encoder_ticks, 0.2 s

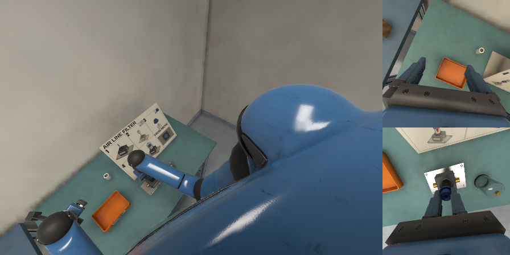R joints -27 7 97 0 -104 -165, 437 -39 971, 0 0 -100, 20 -98 0, 24. L joints 3 -10 131 -12 -94 -159, 442 282 1086, 44 23 -87, 47 -88 0, 94. Torso joints 845. Base. Camera 87 -49 1763, 46 -39 -80, -65 -76 0
1746,2128,3151,2046,866,173,24,2083,1935,3543,1909,980,240,94,845,0,0,2048

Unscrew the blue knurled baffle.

1745,2127,3151,2047,867,143,39,2084,1935,3543,1910,980,239,94,845,0,0,2048
